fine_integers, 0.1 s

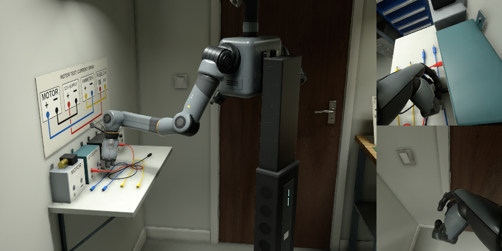R 471 -298 1113, 55 33 -76, 37 -92 -14, 11, tips 18 27 108, 26 65 109, 6 44 75, -13 40 67. L 496 490 965, 43 -18 -88, 66 -60 44, 0, tips 17 -33 108, 25 -55 110, 6 -45 64, -14 -43 56. Base. Camera -852 1542 1611, 61 -75 -27, -78 -63 -1
47066,-29757,111282,-26947,-4464,-9310,1109,1750,2718,10787,2563,6536,10903,560,4417,7492,-1311,4030,6679,49567,48950,96497,24941,11568,4638,3,1702,-3327,10769,2460,-5464,10986,560,-4496,6350,-1354,-4257,5598,0,0,0

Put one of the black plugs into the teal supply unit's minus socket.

47160,-29712,111230,-26950,-4464,-9302,1122,1740,2709,10788,2549,6562,10935,560,4419,7503,-1312,4030,6731,50009,49222,96588,24946,11549,4674,0,2125,-4902,9961,2359,-3958,9880,560,-4447,6382,-1353,-4260,5590,2,0,-1
